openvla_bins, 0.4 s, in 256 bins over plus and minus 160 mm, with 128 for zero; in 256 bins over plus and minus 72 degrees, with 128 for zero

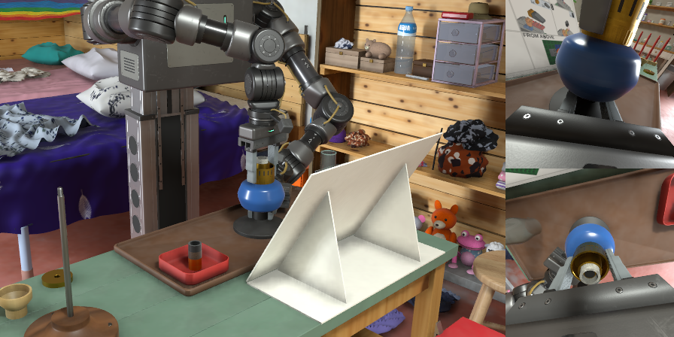R 21 12 1397, -2 95 32, -69 22 -69, 57. L 19 104 1430, -19 43 -88, -98 -8 18, 35. Camera 592, 2 -95 -32

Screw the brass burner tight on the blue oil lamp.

128 127 128 128 129 128 173 128 127 130 128 128 128 145
